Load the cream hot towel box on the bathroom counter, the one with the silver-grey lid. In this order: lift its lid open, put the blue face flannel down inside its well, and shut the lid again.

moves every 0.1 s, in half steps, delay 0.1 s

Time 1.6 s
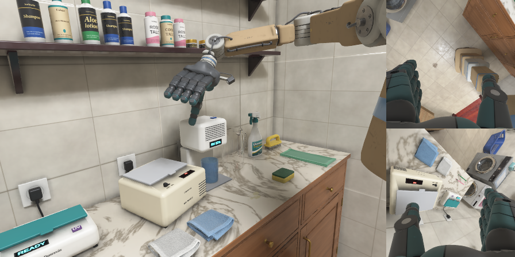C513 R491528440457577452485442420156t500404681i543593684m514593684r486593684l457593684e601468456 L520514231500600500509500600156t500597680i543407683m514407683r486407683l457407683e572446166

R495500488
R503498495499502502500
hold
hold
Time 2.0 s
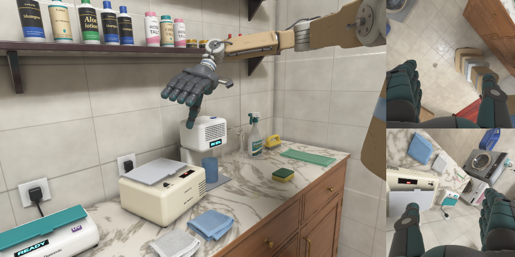C513 R490529438454574450485438423156t500404681i543593684m514593684r486593684l457593684e602472456 L520514231500600500509500600156t500597680i543407683m514407683r486407683l457407683e572446166

hold
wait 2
R506494497
R508492493
R508492493
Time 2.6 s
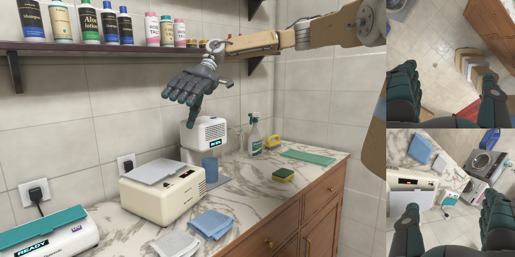C513 R490529438454574450485438423156t500404681i543593684m514593684r486593684l457593684e602472456 L520514231500600500509500600156t500597680i543407683m514407683r486407683l457407683e572446166

hold
hold
hold
R496504491492504507500t500504500i500495500m500495500r500495500l500495500
R488514481483510513500t500510500i500490500m500490500r500490500l500490500
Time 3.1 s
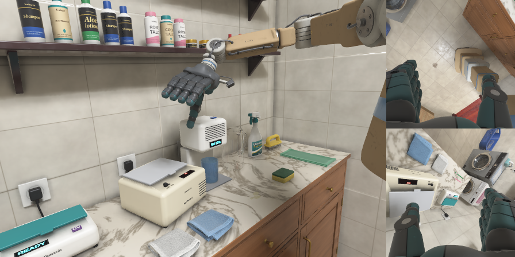C513 R490529438454574450485438423156t500404681i543593684m514593684r486593684l457593684e602470456 L520514231500600500509500600156t500597680i543407683m514407683r486407683l457407683e572446166

R485520478479514516500t500511500i500488500m500488500r500488500l500488500
R483518477478518518500t500510499i500489499m500489499r500489499l500489499
R486518476481524517500t500509499i500489500m500489500r500489500l500489500
R489520475482528515500t500510499i500489500m500489500r500489500l500489500
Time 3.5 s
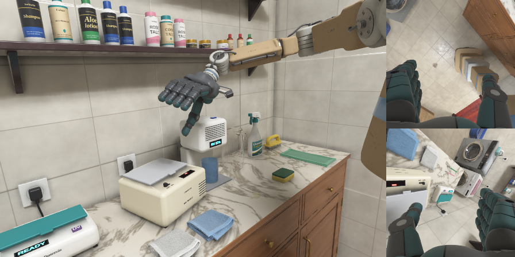C513 R486533434442560446485426434141t500414681i543581684m514581684r486581684l457581684e605478456 L520514231500600500509500600156t500597680i543407683m514407683r486407683l457407683e572446166

R495520472482534515500t500510499i500488500m500488500r500488500l500488500
R502522473483540513500t500511500i500489500m500489500r500489500l500489500
R510526478485544510500t500511500i500489500m500489500r500489500l500489500
R516530484484546507500t500511500i500489500m500489500r500489500l500489500
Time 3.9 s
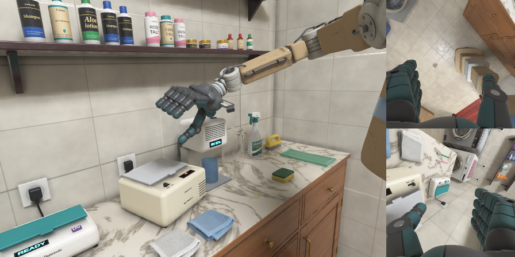C513 R483539429421545458478416451114t500426681i543566684m514566684r486566684l457566684e613479455 L520514231500600500509500600156t500597680i543407683m514407683r486407683l457407683e572446166

R521528496484546504500t500511500i500489500m500489500r500489500l500489500
R524524507487544502500t500511500i500489500m500489500r500489500l500489500
R523522513488540500500t500511500i500488500m500488500r500488500l500488500
R520522514489536499500t500511500i500488500m500488500r500488500l500488500
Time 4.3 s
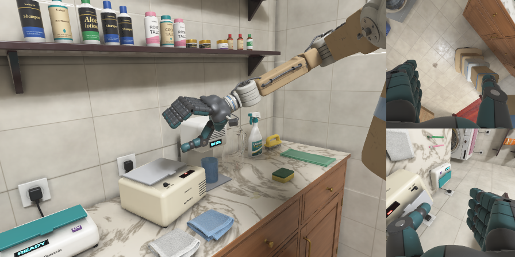C513 R485546428410539480468411469093t500436681i543555684m514555684r486555684l457555684e620486454 L520514230500600500509500600156t500597680i543407683m514407683r486407683l457407683e572446166

R514524515489532499500t500511500i500488500m500488500r500488500l500488500
R513524514489530499500t500511500i500495500m500495500r500495500l500495500
R510524515489530496500t500512500i500495500m500495500r500495500l500495500
R507526511489528496500t500507500i500499500m500499500r500499500l500499500
